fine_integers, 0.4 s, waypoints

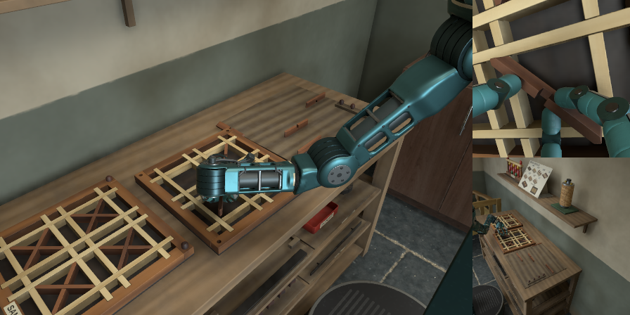R 459 314 63, 25 -29 -92, -64 67 -38, 27, tips 0 -40 153, 11 6 153, -11 6 153. Base. Camera -98 803 745, 57 -56 -60, -70 -71 0
45904,31431,6318,-11015,27501,-5561,2723,0,-4042,15257,1093,631,15281,-1101,635,15277,0,0,0

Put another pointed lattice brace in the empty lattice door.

45788,31378,5871,-10917,27348,-5624,1277,0,-4057,15259,314,243,14905,-301,165,14874,1,0,-3
